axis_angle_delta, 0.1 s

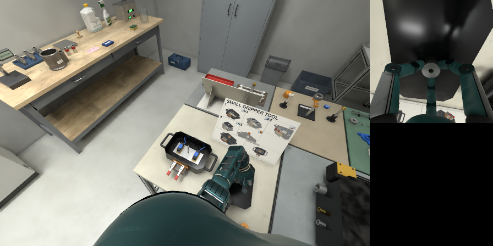R 314 -358 48, 0 0 -100, 80 60 0, 32, tips 0 -25 150, 21 12 150, -21 12 150. Base. Head -12 52. Camera 105 -17 913, 60 -13 -79, -21 -98 0

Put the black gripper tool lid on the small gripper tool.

position: 0.2 0.0 0.7; rotation: -0.15 -0.56 0.82 0.9; gripper: 1.7; thumb: 0.0 2.7 -1.5; index: -3.4 -1.9 -2.5; middle: 3.4 -1.9 -2.5
base: 0.0 0.0 0.0
head: -0.2 0.1
